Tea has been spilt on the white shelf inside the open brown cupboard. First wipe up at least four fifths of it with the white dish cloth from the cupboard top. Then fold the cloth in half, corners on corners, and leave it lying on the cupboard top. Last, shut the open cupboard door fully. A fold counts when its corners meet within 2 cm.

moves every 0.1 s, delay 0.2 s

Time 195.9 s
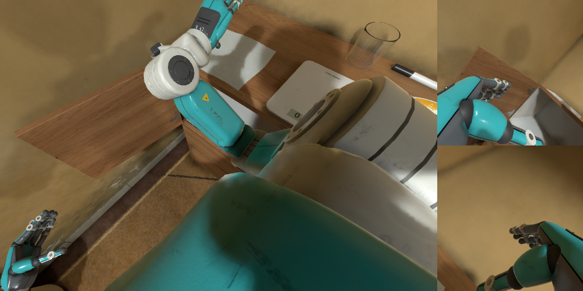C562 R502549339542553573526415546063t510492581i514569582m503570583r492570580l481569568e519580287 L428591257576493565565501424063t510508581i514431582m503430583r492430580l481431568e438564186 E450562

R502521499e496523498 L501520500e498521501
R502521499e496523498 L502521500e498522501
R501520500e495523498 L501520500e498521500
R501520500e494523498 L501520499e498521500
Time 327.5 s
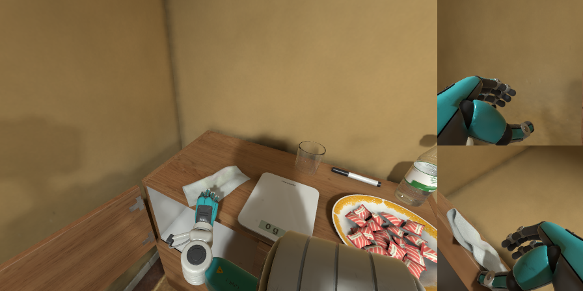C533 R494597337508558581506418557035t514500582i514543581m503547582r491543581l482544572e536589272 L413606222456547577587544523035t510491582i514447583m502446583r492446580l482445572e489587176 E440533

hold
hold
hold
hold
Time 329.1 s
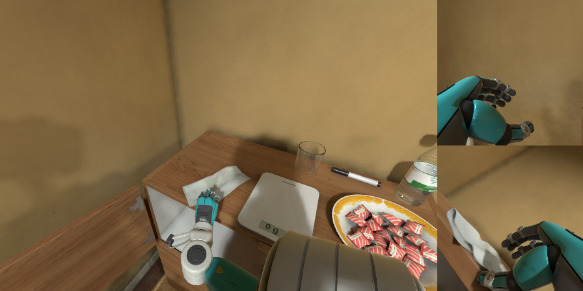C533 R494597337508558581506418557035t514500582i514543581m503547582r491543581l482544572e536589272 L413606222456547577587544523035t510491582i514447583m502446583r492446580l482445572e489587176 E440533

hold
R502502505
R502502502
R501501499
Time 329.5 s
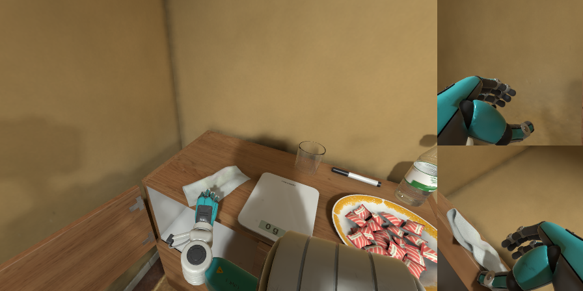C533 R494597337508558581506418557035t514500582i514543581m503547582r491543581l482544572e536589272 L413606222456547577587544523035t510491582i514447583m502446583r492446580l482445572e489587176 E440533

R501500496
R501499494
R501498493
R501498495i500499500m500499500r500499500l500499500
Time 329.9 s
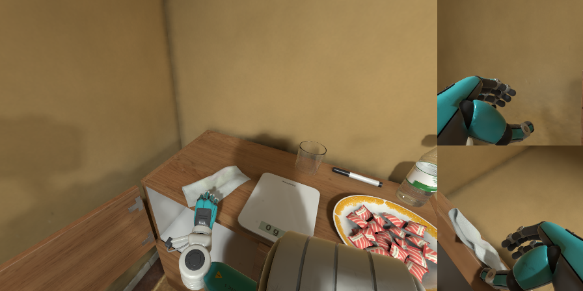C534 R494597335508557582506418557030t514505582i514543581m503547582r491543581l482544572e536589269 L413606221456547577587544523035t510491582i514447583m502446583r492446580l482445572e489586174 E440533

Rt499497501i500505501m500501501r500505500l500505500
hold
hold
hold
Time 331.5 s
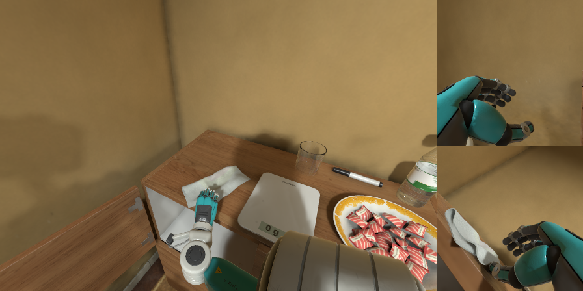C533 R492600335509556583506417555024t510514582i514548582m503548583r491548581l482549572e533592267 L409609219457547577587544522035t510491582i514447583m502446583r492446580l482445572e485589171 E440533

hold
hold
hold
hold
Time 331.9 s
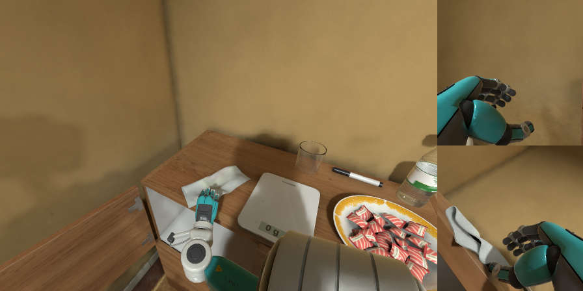C533 R492601336509556583506417555024t510514582i514548582m503548583r491548581l482549572e533592268 L409609219457547577587544522035t510491582i514447583m502446583r492446580l482445572e485589171 E440533

R498498500
R495497501
R494497502
R494497502
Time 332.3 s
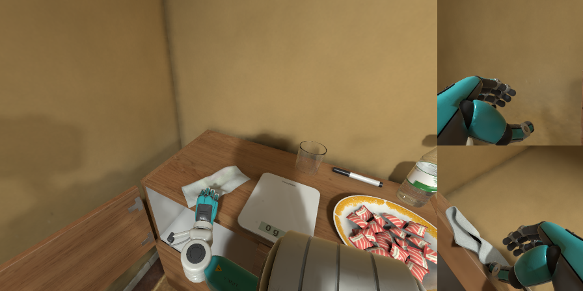C533 R491601336509556583506417555024t510514582i514548582m503548583r491548581l482549572e532592268 L409609219457547577587544522035t510491582i514447583m502446583r492446580l482445572e485589171 E440533

R494498502
R494499503
R494499503
R494499501
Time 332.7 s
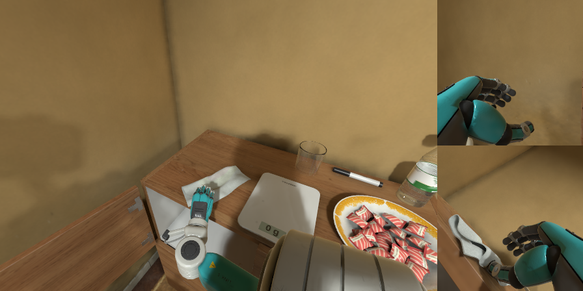C533 R489600337509556583506417555024t510514582i514548582m503548583r491548581l482549572e530593269 L409609219457547577587544522035t510491582i514447583m502446583r492446580l482445572e485589171 E440533

R496500498
R499500494
R500500492
R501500491499501500500t500499500i500501500m500501500r500501499l500501500
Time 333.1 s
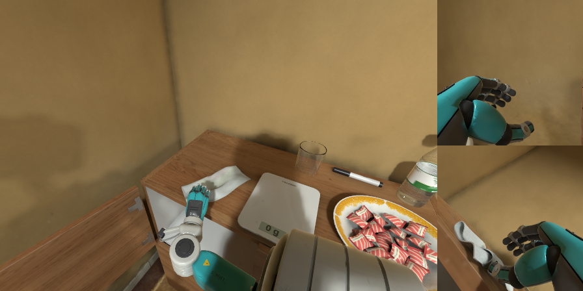C533 R486600338509556583506417555024t510514582i514548582m503548583r491548581l482549572e527593270 L409609219457547577587544522035t510491582i514447583m502446583r492446580l482445572e485589170 E440533

R500499491
R499499490498502501500t500498500i500502500m500502500r500502500l500502500
R499500490498502501500e499501499
R499500491498502500500e501500501
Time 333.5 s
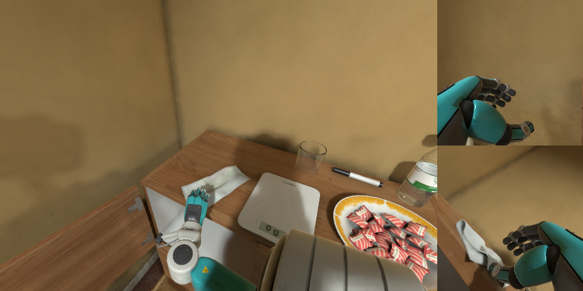C533 R486600334510556582507417556025t510513582i514548582m503548583r491548580l482550572e527593268 L409609219457547577587544522035t510491582i514447583m502446583r492446580l482445572e485589170 E440533

R501499494e500500501
R501499497
hold
hold
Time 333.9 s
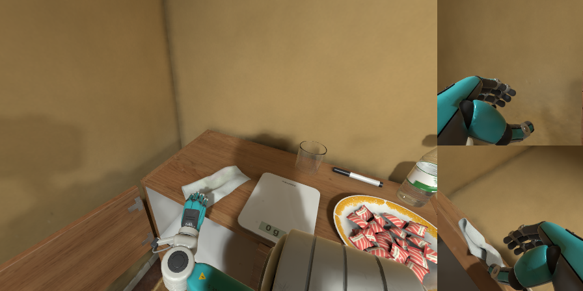C533 R485600331512559580509419558028t510512582i514550582m503550583r491550580l482551572e527593267 L409609219457547577587544522035t510491582i514447583m502446583r492446580l482445572e485589171 E440533

R502503500t500498500i500503500m500502500r500503500l500503500
R504507500t500495500i500505500m500505500r500505500l500505500
R505508500
R505508499t500495500i500505500m500505500r500505500l500504500
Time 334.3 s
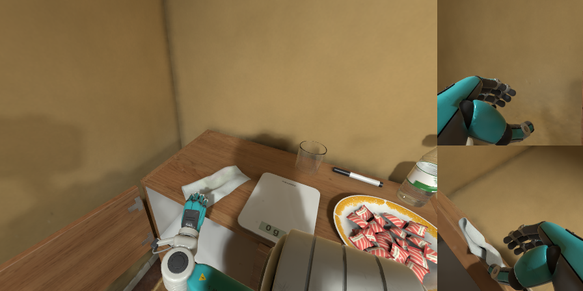C533 R486600331512559580509419558029t510512582i514550582m503550583r491550581l482552572e528593267 L409609219457547577587544522035t510491582i514447583m502446583r492446580l482445572e485589171 E440533

R505508499l500503500
R504508500t500496500i500504500m500504500r500504500l500503499
R504507501
R505507501
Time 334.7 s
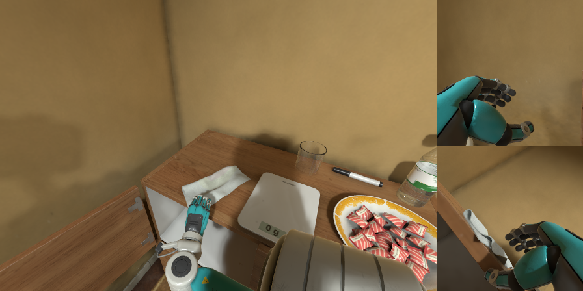C533 R487604331512559580508419558040t510506582i514556582m503556583r491557581l482558572e529593266 L409609219457547577587544522035t510491582i514447583m502446583r492446580l482445572e485589171 E440533

R506506502
R505506503
R504505502
R502504501
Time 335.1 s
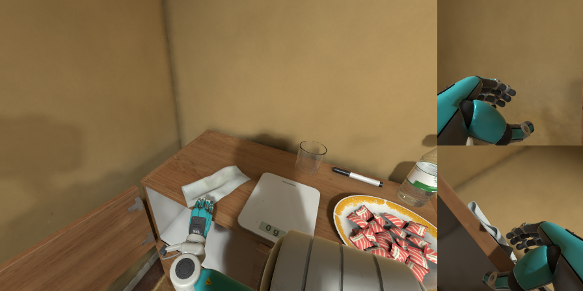C533 R489607331512559580509419558045t510504582i514559582m503559583r491559581l482558572e530593267 L409609219457547577587544522035t510491582i514447583m502446583r492446580l482445572e485589171 E440533

R501505500
R500504500t500501500i500498500r500498500l500501500
Rt500508500i500495501m500498500r500494500l500496500
R499499499t500504500i500495500m500495500r500496500l500498500
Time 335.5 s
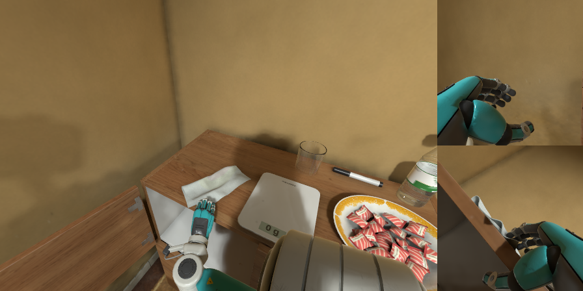C533 R490610332512559580508419558045t510504582i514559582m503559583r491559581l482558572e530593267 L409609219457547577587544522035t510491582i514447583m502446583r492446580l482445572e485589171 E440533

R498498499t500505500i500496500m500498500r500495500l500496499
R498498499i500496500m500496500
R498497499t500501500i500499500m500499500r500496500l500497500
R498497499t500506499i500496500m500498499r500496500
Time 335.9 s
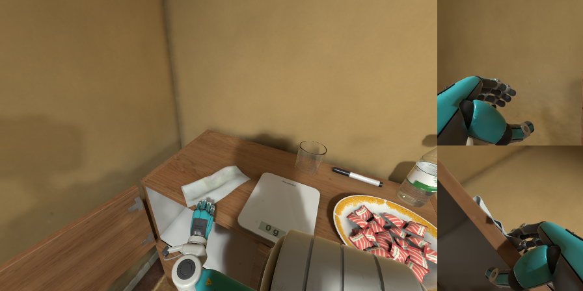C533 R489610332512559580508419558038t510508582i514556583m503557583r491555581l482554572e529593267 L409609219457547577587544522035t510491582i514447583m502446583r492446580l482445572e485589171 E440533

R499497499t500503500i500495500m500495500l500498500
R499497498t500504500i500495500r500495500l500496500
R498497498t500502500i500495500m500495500
R498497499t500504500i500495500m500495500r500495500l500495500
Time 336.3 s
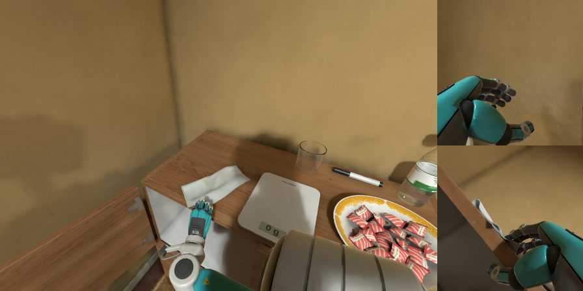C533 R488609332512559580508419558030t510513582i514552583m503554582r491551581l482551572e529593267 L409609219457547577587544522035t510491582i514447583m502446583r492446580l482445572e485589171 E440533

R499498499t500504500i500495500m500495500
R499498499i500495500m500495500r500495500l500496500
R498497499t500504500i500494500m500495500l500497500
R498497499i500497499m500499499r501496499l500496500
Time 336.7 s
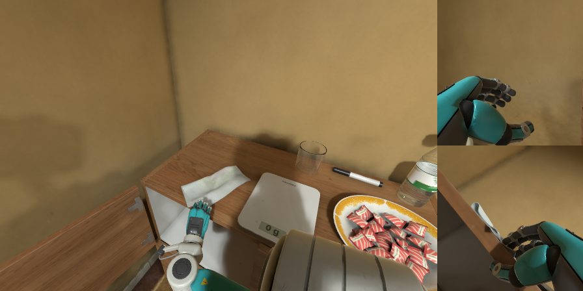C533 R487608331512559580509419558021t510516582i514547583m503547583r491545581l482546572e528593267 L409609219457547577587544522035t510491582i514447583m502446583r492446580l482445572e485589171 E440533

R498497499t501509498i500495498m500497499r501496499l500496500
R499497499t500504500i500494500m500495500r500496500l500496500
R499497499i500497501m500496501r500497500
R499497499t499501501i500497501m500496501r500495500l500495500
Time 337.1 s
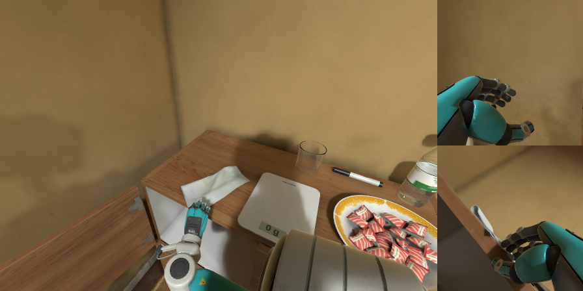C533 R486607331512559580508419558012t510521582i514542582m503544582r492541580l482542572e527594267 L409609219457547577587544522035t510491582i514447583m502446583r492446580l482445572e485589171 E440533

R499496499t500503501i500494500m500495500r500495500l500495500
R500496499t500504500i500494499m500494499r500495500l500495500
R500496500t500505500i500493498m500494499r500495500l500495500
R501496500t500506500i500494498m500495500r500495500l501495500
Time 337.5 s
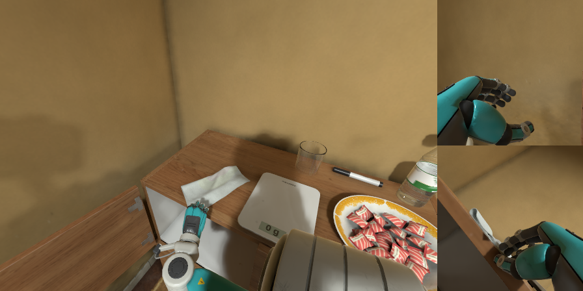C533 R485606331512559580508419558004t510524582i514538584m503538583r492535580l482536572e527594267 L409609219457547577587544522035t510491582i514447583m502446583r492446580l482445572e485589171 E440533

R501496500t500506499m500495500r500496500
R501497499t500507498m500494499
Ri500496499
Ri500499500m500497499
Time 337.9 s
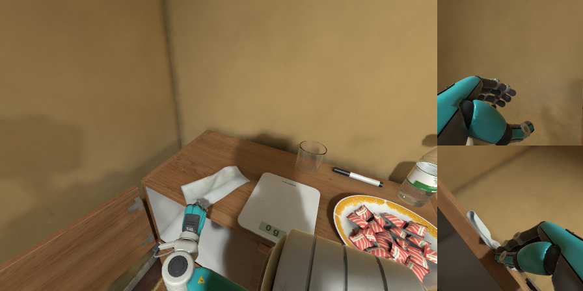C533 R485604331512559580508419558000t509527583i514532582m503534584r492530581l482531573e527594267 L409609219457547577587544522035t510491582i514447583m502446583r492446580l482445572e485589171 E440533

R500499500t501514495i499496498m501496497
Rt502520492i498493496m501494496
Rt503523490i498491496
hold
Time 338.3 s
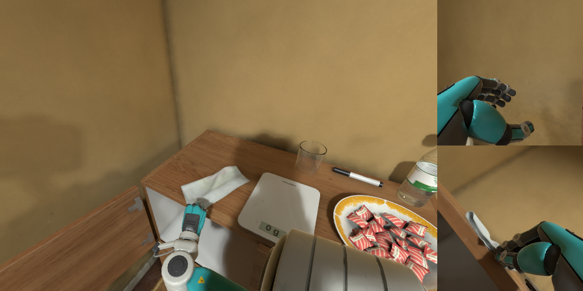C533 R485604331512559580508419558000t510528583i515533583m502532584r492529580l483530572e527594267 L409609219457547577587544522035t510491582i514447583m502446583r492446580l482445572e485589171 E440533

Ri500489495m501493496
Rt503518491
hold
hold
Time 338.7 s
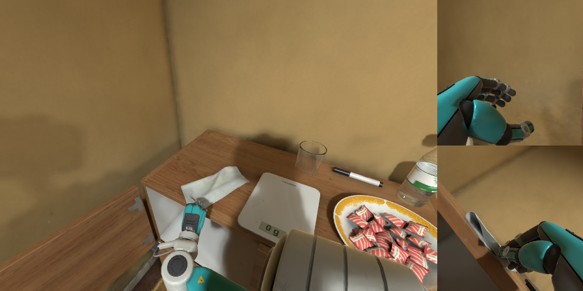C533 R485604331512559580508419558000t509533582i511536584m502533584r492529580l483530572e527594267 L409609219457547577587544522035t510491582i514447583m502446583r492446580l482445572e485589171 E440533

hold
hold
hold
hold
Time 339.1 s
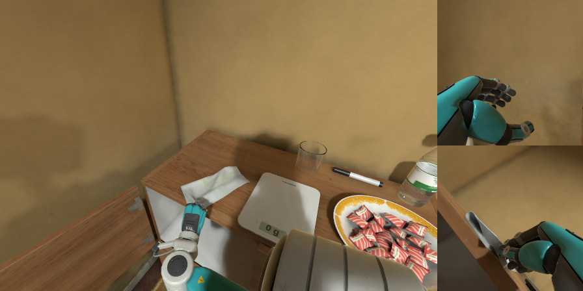C533 R485604331512559580508419558000t510534581i513537584m503534584r492529580l483530572e527594267 L409609219457547577587544522035t510491582i514447583m502446583r492446580l482445572e485589171 E440533

hold
hold
hold
R499495502500503501500e495500505
